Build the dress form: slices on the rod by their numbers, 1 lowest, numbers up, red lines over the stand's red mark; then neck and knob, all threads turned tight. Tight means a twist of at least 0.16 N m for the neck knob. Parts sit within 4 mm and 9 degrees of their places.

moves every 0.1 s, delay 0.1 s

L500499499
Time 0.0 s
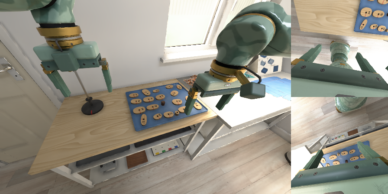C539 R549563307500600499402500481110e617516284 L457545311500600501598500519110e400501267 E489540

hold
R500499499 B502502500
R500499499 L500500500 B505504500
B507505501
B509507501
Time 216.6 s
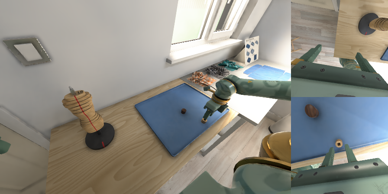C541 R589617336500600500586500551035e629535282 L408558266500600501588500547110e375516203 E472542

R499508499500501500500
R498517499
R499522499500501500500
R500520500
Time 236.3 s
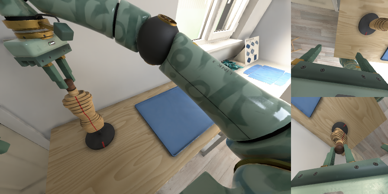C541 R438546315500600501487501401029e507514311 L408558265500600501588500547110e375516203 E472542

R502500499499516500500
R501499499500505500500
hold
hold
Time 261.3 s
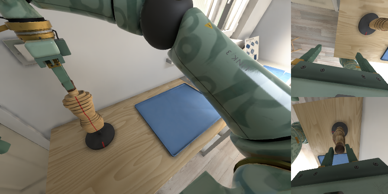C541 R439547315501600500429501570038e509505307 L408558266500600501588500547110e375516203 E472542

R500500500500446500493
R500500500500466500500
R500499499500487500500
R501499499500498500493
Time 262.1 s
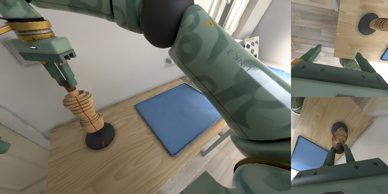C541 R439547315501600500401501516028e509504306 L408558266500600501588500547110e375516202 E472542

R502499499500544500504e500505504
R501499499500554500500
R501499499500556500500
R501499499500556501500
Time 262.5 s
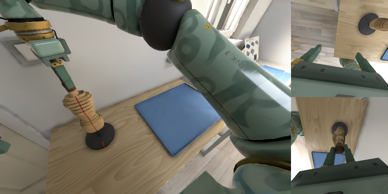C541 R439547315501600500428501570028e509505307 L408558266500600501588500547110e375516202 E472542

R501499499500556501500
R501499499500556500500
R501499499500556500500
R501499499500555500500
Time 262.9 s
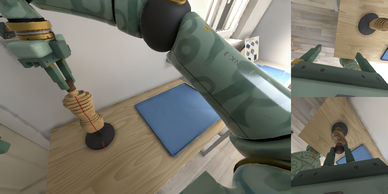C541 R438547315500600500502500600028e509506308 L408558266500600501588500547110e375516203 E472542

R501499500500555500500
R501499500500556500500
R501500500500556500500
R501500500500556500500
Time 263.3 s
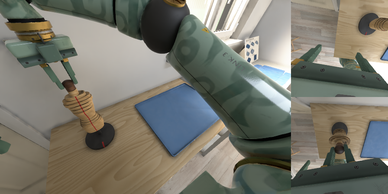C541 R438547315500600500573500568028e509507309 L408558266500600501588500547110e375516203 E472542

R501500500500556500500
R501500500500556500500e499507503
R501500500500555500500
R501500500500547501500
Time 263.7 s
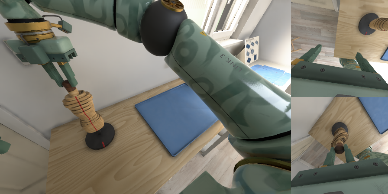C541 R438547315500600500600500493028e509509309 L408558266500600501588500547110e375516203 E472542

R502500500500539501500
R502500500500535500500
R502500500500534500500
R502500500500534500500
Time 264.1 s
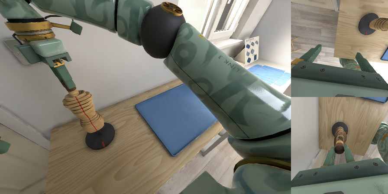C541 R438547315499600501580501440028e509510310 L408558266500600501588500547110e375516203 E472542

R502500500500534500500
R502500500500535500500
R502500500500535499500
R502500500499535499500
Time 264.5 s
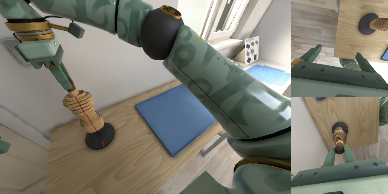C541 R438547315499600501542501409029e509511311 L408558266500600501588500547110e375516203 E472542

R501500499499535500500
R500500499500535500500
R500500500500535500500
R501500500500535500500
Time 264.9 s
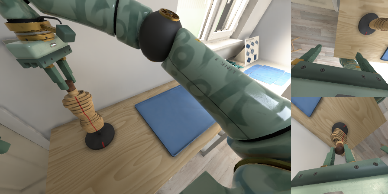C541 R439547315500600501494501400029e508512311 L408558266500600501588500547110e375516203 E472542

R501500500500533500500e498507502 Le500500500
R500500500500521500500
hold
R500500500500502500500
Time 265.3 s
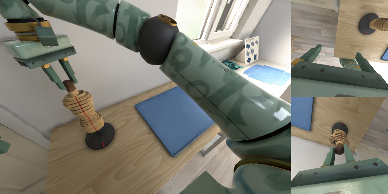C541 R439547315501600500458501409028e507514311 L408558266500600501588500547110e375516203 E472542

hold
R501500500500500500522
hold
hold
hold
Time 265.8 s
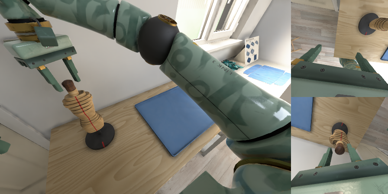C541 R439547315501600500458500409050e507514311 L408558265500600501588500547110e375516203 E472542

R500497499
R500488499
R503478500
R514473505
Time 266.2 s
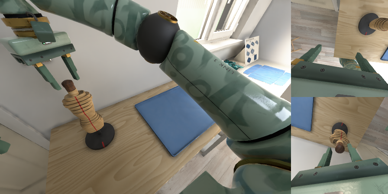C541 R439544315501600500458500409050e507513310 L408558265500600501588500547110e375516202 E472542

R527473510
R538480515
R544488518
R545493518
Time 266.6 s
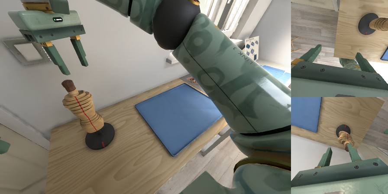C541 R450534320500600501458501409050e515506313 L408558265500600501588500547110e375516203 E472542

R543496517
R535498514
R526499510
R514500505
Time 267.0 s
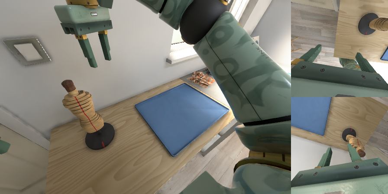C541 R466533327500600500458500409050e532506321 L408558265500600501588500547110e375516202 E472542

hold
hold
hold
hold
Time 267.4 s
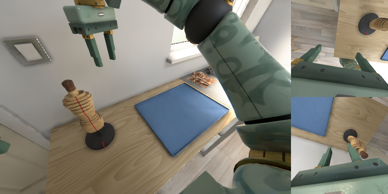C541 R469533328501600500458501409050e535506322 L408558265500600501588500547110e375516203 E472542

hold
hold
hold
hold
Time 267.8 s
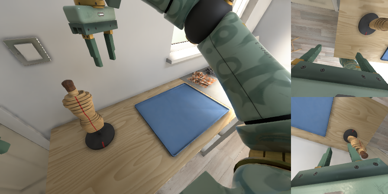C541 R469533328501600500458501409050e535506322 L408558265500600501588500547110e375516203 E472542

hold
hold
hold
hold
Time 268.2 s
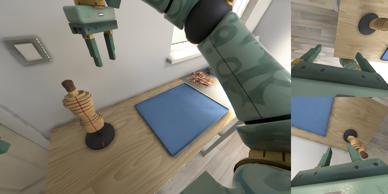C541 R469533328501600500458501409050e535506322 L408558265500600501588500547110e375516203 E472542

done
